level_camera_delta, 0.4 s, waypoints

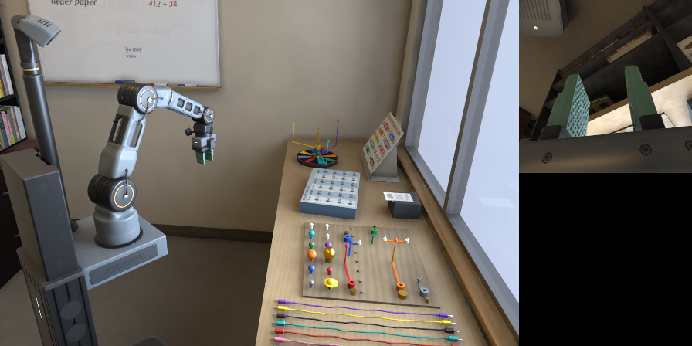R -220 637 1590, 0 100 0, 54 0 84, 38. Base. Camera 896, 0 40 92, 100 -1 0

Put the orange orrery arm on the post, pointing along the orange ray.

R500500500 B490501367
